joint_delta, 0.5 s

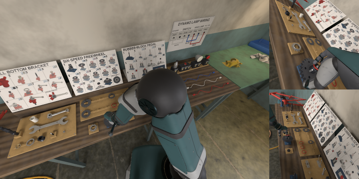R joints -56 24 137 -20 0, 294 371 98, 1 2 -100, 57 82 2, 38, tips 15 10 124, 15 83 125, 6 44 74. Torso joints 669. Base. Camera 17 181 796, 64 7 -77, 10 -99 0

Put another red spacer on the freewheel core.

R495521497487497501t500500500i499501500m500500500 B500500500
